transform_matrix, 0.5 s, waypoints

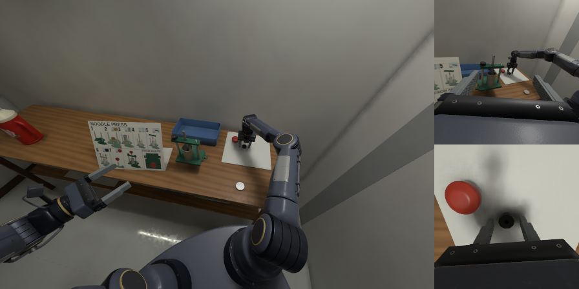R 623 -417 31, 0 0 -100, -45 -89 0, 52. L 374 204 372, 51 -86 -7, -85 -51 12, 110. Base. Camera 48 -25 787, 64 -21 -74, -31 -95 0
right matrix: 0.894 -0.448 0.004 0.623 -0.448 -0.894 0.003 -0.417 0.002 -0.005 -1.000 0.031; gripper: 0.052
left matrix: 0.138 -0.850 0.508 0.374 -0.001 -0.514 -0.858 0.204 0.990 0.117 -0.072 0.372; gripper: 0.110
base: 0.000 0.000 0.000

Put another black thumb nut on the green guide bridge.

right matrix: 0.895 -0.447 0.007 0.625 -0.447 -0.895 0.002 -0.417 0.005 -0.005 -1.000 0.025; gripper: 0.012
left matrix: 0.136 -0.850 0.508 0.373 -0.001 -0.513 -0.858 0.205 0.991 0.117 -0.071 0.371
base: 0.000 0.000 0.001
